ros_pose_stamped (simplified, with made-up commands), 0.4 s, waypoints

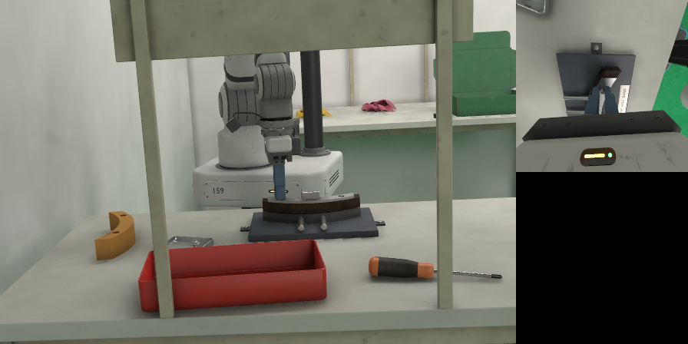R 420 189 924, -1 -1 -100, -94 -35 1, 9. Camera 1737 568 1255, -93 -30 -21, -29 95 -6
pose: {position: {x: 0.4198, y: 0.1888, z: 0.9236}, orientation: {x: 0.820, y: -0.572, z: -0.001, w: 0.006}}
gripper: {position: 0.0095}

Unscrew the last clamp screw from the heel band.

pose: {position: {x: 0.4199, y: 0.1895, z: 0.9237}, orientation: {x: 0.995, y: -0.100, z: -0.004, w: 0.002}}
gripper: {position: 0.0000}
